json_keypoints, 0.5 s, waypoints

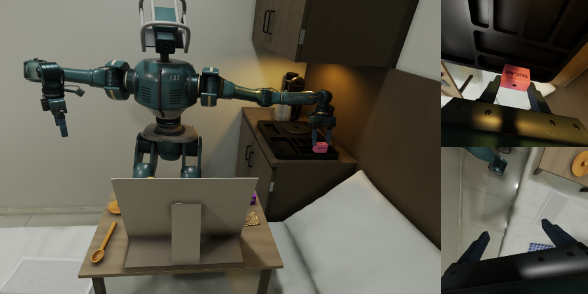R 361 -328 1057, 0 0 -100, 79 61 0, 110. L 173 738 984, 38 5 -92, -13 99 0, 54. Base. Camera 1296 263 1494, -89 1 -45, -2 100 7
{"right": {"points": [361.2, -327.8, 1176.6, 309.7, -367.4, 1056.6, 412.7, -288.1, 1056.6]}, "left": {"points": [127.5, 732.4, 1095.4, 167.9, 775.0, 984.3, 177.7, 701.2, 984.5]}, "base": [0.0, 0.0, 0.000]}

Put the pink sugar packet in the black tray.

{"right": {"points": [361.3, -328.1, 1176.6, 309.6, -367.5, 1056.5, 412.7, -288.3, 1056.6]}, "left": {"points": [126.3, 731.8, 1072.2, 166.9, 774.4, 961.3, 176.7, 701.0, 961.4]}}
